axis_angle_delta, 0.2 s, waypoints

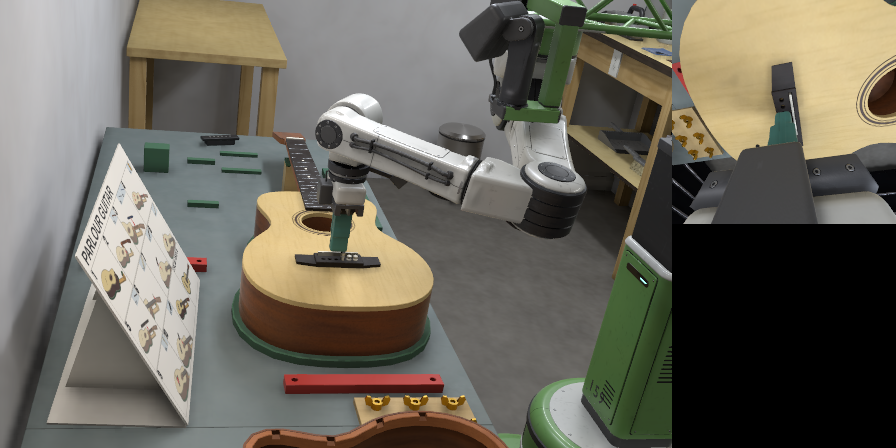R 681 149 1012, 0 0 -100, 0 -100 0, 0. Base. Camera 969 1391 1624, -20 -89 -41, -98 16 12

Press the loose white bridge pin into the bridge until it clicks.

position: 0.0 0.0 -1.2; rotation: -0.04 0.00 -1.00 0.7
base: 0.0 0.0 0.0
